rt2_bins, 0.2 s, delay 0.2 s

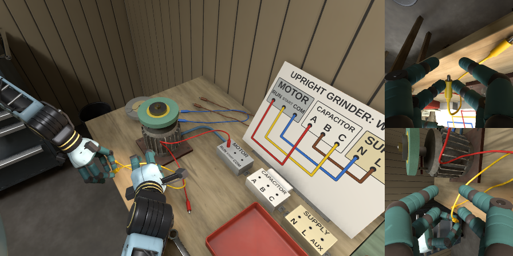R 398 43 933, 43 78 -46, -2 -50 -87, 26, tips 19 -21 131, 19 21 131, -19 21 131, -19 -21 131. L 314 159 846, 30 -39 -87, 73 68 -6, 26, tips 19 21 131, 19 -21 131, -19 -11 129, -19 11 129. Base. Camera 247 -320 1453, 45 53 -72, 75 -66 -2

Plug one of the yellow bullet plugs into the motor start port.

0 126 118 132 115 107 131 194 128 128 128 128 128 128 128 128 128 128 128 128 145 107 137 125 126 113 196 128 128 128 128 128 128 128 128 128 128 128 128 128 128 128
